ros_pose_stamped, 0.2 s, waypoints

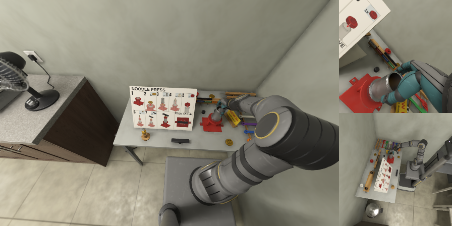R 452 -127 181, 0 0 -100, 100 4 0, 60, tips 13 3 105, 18 75 106, 3 76 106. Base. Head 3 54. Camera 12 162 736, 59 3 -81, 5 -100 0
pose: {position: {x: 0.4523, y: -0.1270, z: 0.1815}, orientation: {x: 0.695, y: 0.719, z: -0.003, w: 0.001}}
gripper: {position: 0.0601}
thumb: {thumb_x: 0.0130, thumb_y: 0.0027, thumb_z: 0.1049}
index: {index_x: 0.0179, index_y: 0.0753, index_z: 0.1057}
middle: {middle_x: 0.0031, middle_y: 0.0756, middle_z: 0.1058}
base: {forward: 0.0000, left: 0.0000, turn_left: 0.000}
head: {pan: 0.051, tilt: 0.944}

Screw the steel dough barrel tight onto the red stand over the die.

pose: {position: {x: 0.4524, y: -0.1274, z: 0.1829}, orientation: {x: 0.535, y: 0.845, z: 0.000, w: 0.001}}
gripper: {position: 0.0604}
thumb: {thumb_x: 0.0131, thumb_y: 0.0028, thumb_z: 0.1049}
index: {index_x: 0.0178, index_y: 0.0752, index_z: 0.1057}
middle: {middle_x: 0.0031, middle_y: 0.0755, middle_z: 0.1058}
base: {forward: 0.0000, left: 0.0001, turn_left: 0.000}
head: {pan: 0.049, tilt: 0.942}
